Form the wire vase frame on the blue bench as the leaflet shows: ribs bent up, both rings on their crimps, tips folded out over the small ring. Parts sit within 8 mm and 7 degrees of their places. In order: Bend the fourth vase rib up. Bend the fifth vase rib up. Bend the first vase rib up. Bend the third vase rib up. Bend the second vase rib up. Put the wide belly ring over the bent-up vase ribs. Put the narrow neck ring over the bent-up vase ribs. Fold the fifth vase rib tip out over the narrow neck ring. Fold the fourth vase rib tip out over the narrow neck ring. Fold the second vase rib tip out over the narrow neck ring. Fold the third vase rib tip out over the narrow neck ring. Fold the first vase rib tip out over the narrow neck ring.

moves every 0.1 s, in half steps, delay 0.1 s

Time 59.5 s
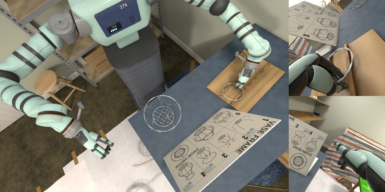C566 R435630259536593506548487414000t554580567i519568588m504570593e342593310 L587702336497600494539507592005t513470605i518452606m504453606e560640416

Lt500496499i499503499m500502499
Lt501490497i499507498m500504498
Lt501486495i499510496m500505497
Lt502482493i499511495m500507497
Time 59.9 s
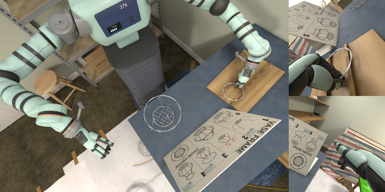C566 R435630259536593506548487414000t554580567i519568588m504570593e342593310 L587702336497600494539507592000t513466605i517458606m504458605e560640416

hold
hold
L498484496
L497466494
